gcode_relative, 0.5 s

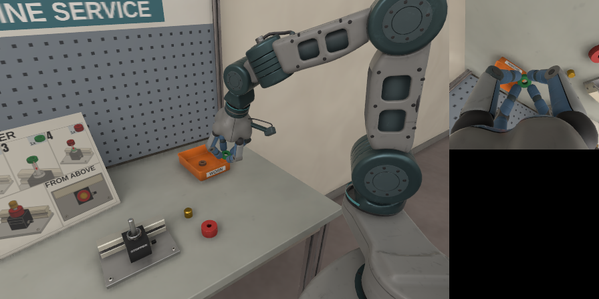R 554 41 153, 39 -4 -92, 14 99 1, 24, tips 0 -20 157, 21 0 157, 0 23 157, -22 0 157. Base. Camera -12 397 515, 75 -46 -47, -54 -84 -4

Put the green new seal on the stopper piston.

G91 G1 X-27.7 Y114.5 Z0.3 A1.2 B8.5 C0.3 S9.5
